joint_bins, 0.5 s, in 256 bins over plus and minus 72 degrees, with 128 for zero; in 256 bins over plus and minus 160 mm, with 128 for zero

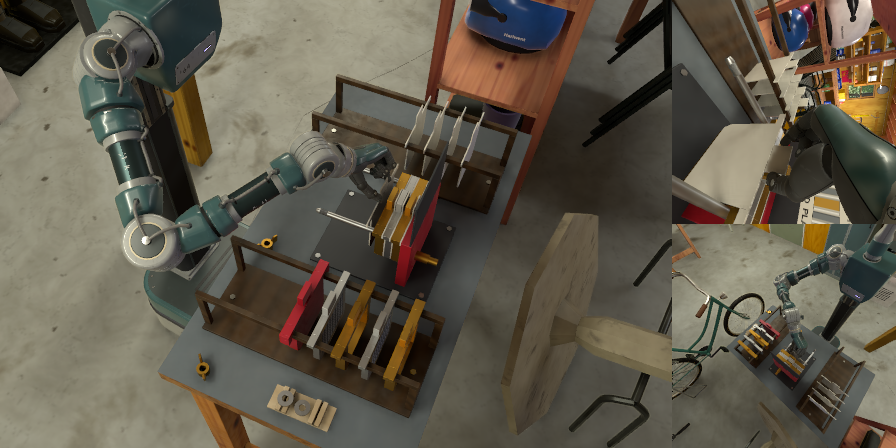R joints 56 38 -60 108 68 -54 -49, 555 19 1011, 57 10 -82, -13 99 4, 23, tips 15 20 124, 15 72 126, 6 43 70, -10 41 63, -21 39 57. Torso joints 752. Base. Camera 878 -735 2048, -28 49 -82, 86 50 0

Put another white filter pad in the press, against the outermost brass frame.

126 127 127 124 127 131 124 21 128 128 128 128 128 128 128 128 128 128 128 128 128 128 128 128 128 128 128
